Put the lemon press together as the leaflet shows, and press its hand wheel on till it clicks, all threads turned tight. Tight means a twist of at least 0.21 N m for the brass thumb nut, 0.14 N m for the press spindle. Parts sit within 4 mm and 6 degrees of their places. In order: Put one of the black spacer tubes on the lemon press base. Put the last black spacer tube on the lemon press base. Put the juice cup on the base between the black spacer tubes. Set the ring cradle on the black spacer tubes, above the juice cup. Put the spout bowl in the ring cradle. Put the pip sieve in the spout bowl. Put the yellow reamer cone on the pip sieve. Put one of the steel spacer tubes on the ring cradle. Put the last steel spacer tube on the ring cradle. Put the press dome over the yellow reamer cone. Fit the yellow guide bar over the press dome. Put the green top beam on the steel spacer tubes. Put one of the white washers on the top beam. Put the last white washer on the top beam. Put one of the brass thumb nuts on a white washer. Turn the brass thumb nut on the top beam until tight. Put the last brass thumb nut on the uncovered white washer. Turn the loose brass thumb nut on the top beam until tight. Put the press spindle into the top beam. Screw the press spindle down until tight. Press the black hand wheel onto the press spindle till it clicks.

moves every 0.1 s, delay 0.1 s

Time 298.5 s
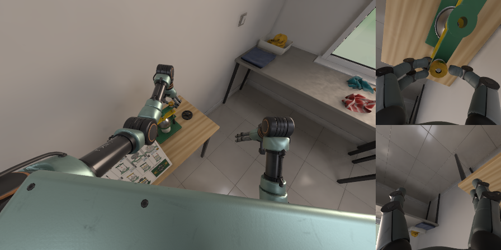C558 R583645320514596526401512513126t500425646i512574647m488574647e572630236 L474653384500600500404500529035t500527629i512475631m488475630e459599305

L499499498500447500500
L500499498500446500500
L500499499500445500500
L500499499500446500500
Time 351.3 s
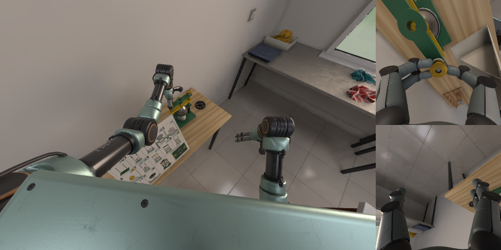C558 R583645320514596526401511513126t500425646i512574647m488574647e572630236 L473652383500600500504500400022t500521629i512483630m488483630e458600305

L499499499500552500500
L499499499500552500500
L499499499500552500500
L499499499500551500500
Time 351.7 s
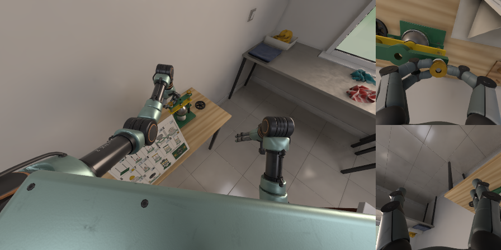C558 R583645320514596526401511513126t500425646i512574647m488574647e572630236 L473652384500600500431500427022t500521629i512483630m488483630e458600305

L499499499500551500500
L499499499500551500500
L499499499500551500500
L499499499500552500500
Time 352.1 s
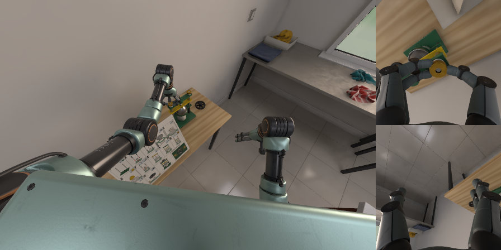C558 R583645320514596526401511513126t500425646i512574647m488574647e572630236 L473653383500600501400500496022t500521629i512483630m488483630e458600305

L499499499500552500500
L499499499500552500500
L499499499500553500500
L499499499500552500500
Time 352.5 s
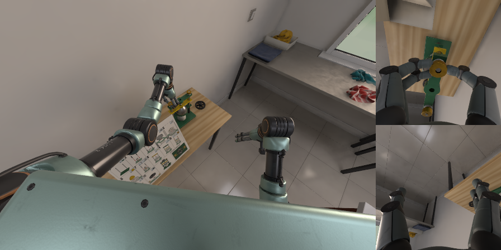C558 R583645320514596526401511513126t500425646i512574647m488574647e572630236 L473653383500600501427500568022t500521629i512483630m488483630e458600305

L499499499500552500500
L499499499500547500500
L499499499500531500500
L499499499500511500500
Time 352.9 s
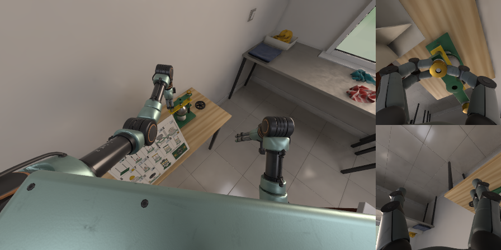C558 R583645320514596526401511513126t500425646i512574647m488574647e572630236 L473653383500600500490500600022t500521629i512483630m488483630e458600305

hold
hold
L499499499500503500500t500494497i500504499m500505497
L500499499500506500500t500498499i500501500m500502499
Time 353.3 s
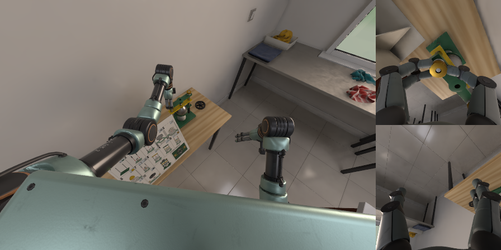C558 R583645320514596526401511513126t500425646i512574647m488574647e572630236 L473653383500600500495500600022t500521629i512483630m488483630e458600305

L500499499500498500500t500501500i500499500m500499500
L500499499500486500500t500502500i500498500m500498500
L500499499500468500500t500504500i500497500m500497500
L500499499500453500500t500505500i500496500m500496500
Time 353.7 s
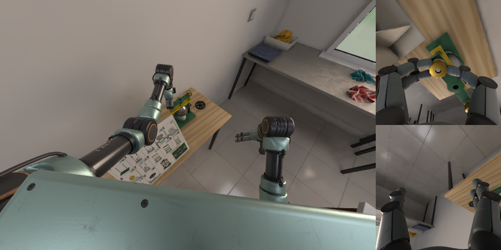C558 R583645320515596526401512513126t500425646i512574647m488574647e572630236 L473653384500600500483500599026t500523629i512481631m488480631e458600305

L500499499500447500500t500505501i500494500m500494500
L500499498500446500500t500502500m500496500
L499499498500446500500t500499500i500497500
L499499498500446500500
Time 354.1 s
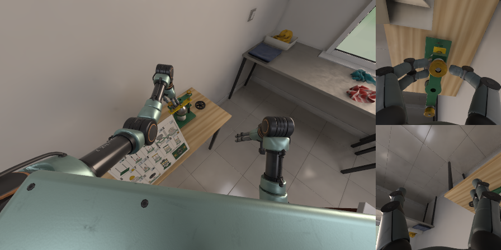C558 R583645320514596526401511513126t500425646i512574647m488574647e572629236 L473653383500600500418500557035t500528630i512475631m488475631e458600305

L499499499500445500500t500499500
L500499499500447500500
L500499499500446500500
L499499498500446500500
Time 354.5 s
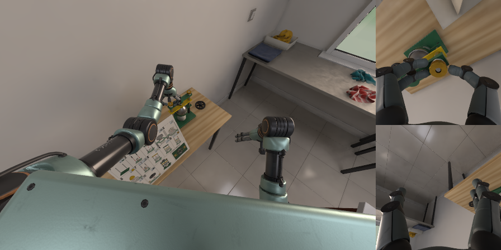C558 R583645320515596526401512513126t500425646i512574647m488574647e572630236 L473653383500600500403500478034t500526629i512475631m488475631e458600305

L499499498500446500500
L499499499500446500500
L500499499500446500500
L500498499501446500500
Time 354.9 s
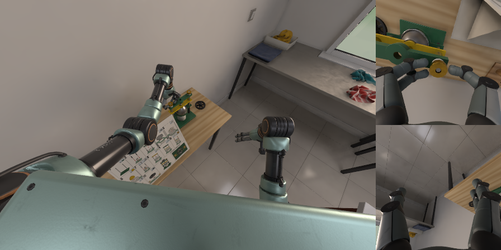C558 R583645320514596526401512513126t500425646i512574647m488574647e572630236 L473653383500600500450500413035t500526630i512475631m488475631e458600305

L500499499501447500500
L499499498500445500500
L499499498500445500500
L499499499500447500500
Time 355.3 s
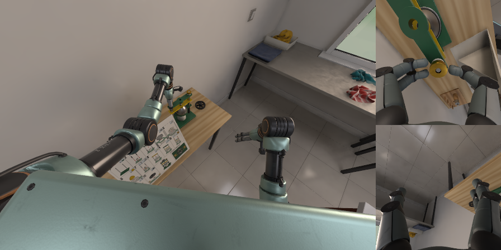C558 R583645320514596526401512513126t500425646i512574647m488574647e572630236 L473653383500600500529500404035t500526630i512475631m488475631e458600305

L500499499500446500500
L499498499500445500500
L500499498500445500500
L500499498500447500500
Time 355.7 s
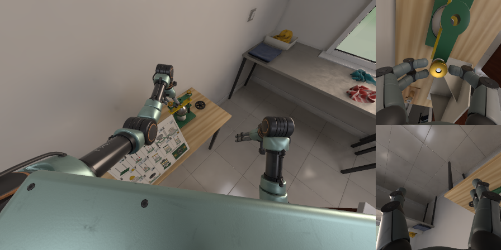C558 R583645320514596526401512513126t500425646i512574647m488574647e572630236 L473653383500600500590500457035t500526630i512475631m488475631e458600305

L500499499500446500500
L499499499501445500500
L499499499501447501500
L499499498500446500500
